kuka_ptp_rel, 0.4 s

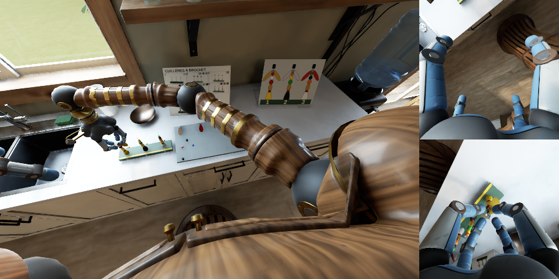R joints -16 78 -80 66 75 -94 90, 603 320 140, 0 0 -100, 99 -17 0, 29, tips 0 -26 179, 23 0 179, 0 22 179, -23 0 179. L joints 99 102 -38 144 -39 107 -23, 265 360 484, 0 0 -100, 15 -99 0, 195, tips 0 110 179, 110 0 179, 0 -110 179, -110 0 179. Torso joints 427. Base. Camera 102 -16 748, 52 -17 -84, -30 -95 0

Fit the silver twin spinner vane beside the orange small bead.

R: PTP_REL {A1 2.33, A2 1.76, A3 1.70, A4 3.37, A5 1.25, A6 -3.02, A7 -3.28}
R: GRIP(21.1)
R: SET_thumb({thumb_x 0.0, thumb_y 3.2, thumb_z -1.8})
R: SET_index({index_x -7.4, index_y -0.1, index_z -3.7})
R: SET_middle({middle_x 0.0, middle_y -6.5, middle_z -2.9})
R: SET_ring({ring_x 6.5, ring_y -0.1, ring_z -3.6})
L: PTP_REL {A1 -0.06, A2 0.09, A3 -0.01, A4 0.01, A5 0.02, A6 -0.07, A7 0.07}
